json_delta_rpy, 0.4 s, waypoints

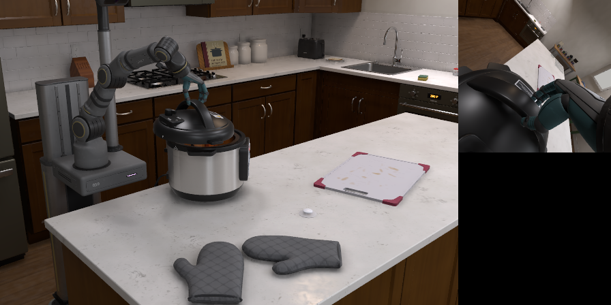R 492 203 353, 0 0 -100, 14 99 0, 31, tips 12 17 104, 18 61 106, 4 62 105. Base. Camera 1863 -812 753, -72 61 -33, 65 76 0

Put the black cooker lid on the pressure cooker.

{"arm": {"position": {"x": -0.6, "y": -1.9, "z": 2.9}, "rotation": {"roll": -0.1, "pitch": 0.1, "yaw": -0.1}, "grip": 0.19, "thumb": {"thumb_x": 6.0, "thumb_y": 39.0, "thumb_z": -18.0}, "index": {"index_x": -1.0, "index_y": -29.0, "index_z": -12.0}, "middle": {"middle_x": 0.4, "middle_y": -14.6, "middle_z": -5.1}}, "base": {"forward": -13.4, "left": 58.5, "turn_left": 0.0}}
